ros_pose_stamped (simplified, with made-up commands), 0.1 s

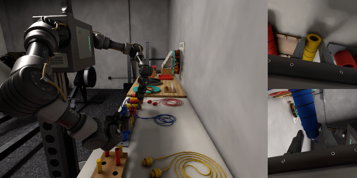R 370 -226 157, 9 100 2, -100 9 -1, 46. L 445 204 26, -17 2 -98, -9 -100 0, 33. Base. Camera 473 -924 474, -6 96 -26, 100 5 -2
right_pose: {position: {x: 0.3698, y: -0.2255, z: 0.1574}, orientation: {x: -0.473, y: 0.514, z: 0.480, w: 0.530}}
right_gripper: {position: 0.0459}
left_pose: {position: {x: 0.4448, y: 0.2038, z: 0.0263}, orientation: {x: -0.995, y: 0.047, z: 0.086, w: 0.006}}
left_gripper: {position: 0.0331}
base: {forward: 0.0000, left: 0.0000, turn_left: 0.000}

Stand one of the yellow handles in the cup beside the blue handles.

right_pose: {position: {x: 0.3694, y: -0.2253, z: 0.1572}, orientation: {x: -0.473, y: 0.515, z: 0.480, w: 0.529}}
left_pose: {position: {x: 0.4449, y: 0.2037, z: 0.0262}, orientation: {x: -0.995, y: 0.047, z: 0.086, w: 0.006}}
left_gripper: {position: 0.0281}
